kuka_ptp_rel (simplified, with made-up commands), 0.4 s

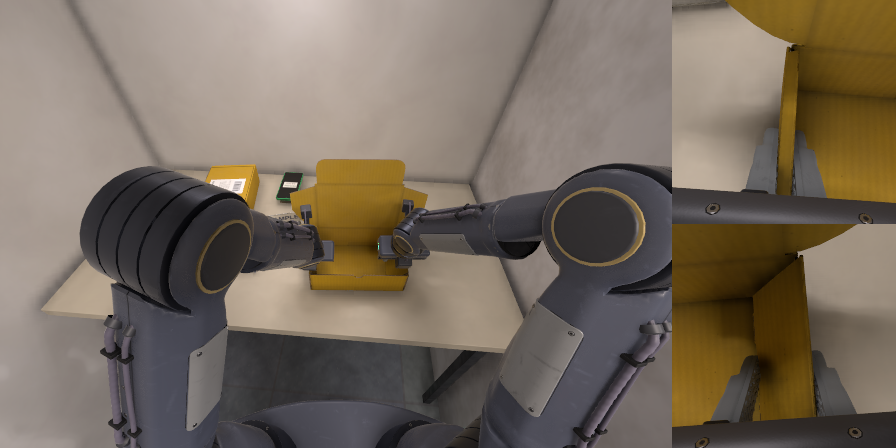R joints -28 28 -19 114 -41 23 44, 494 -156 44, 41 -1 -91, -2 -100 1, 39. L joints -52 41 -35 114 -52 12 72, 508 59 39, 56 -1 -83, -2 -100 0, 9. Torso joints 435. Base. Head 0 46. Camera 52 -1 629, 69 0 -72, 0 -100 0

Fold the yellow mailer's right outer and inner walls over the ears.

R: PTP_REL {A1 -14.49, A2 4.31, A3 -19.42, A4 5.12, A5 -12.81, A6 -16.25, A7 16.15}
R: GRIP(28.4)
L: GRIP(0.3)
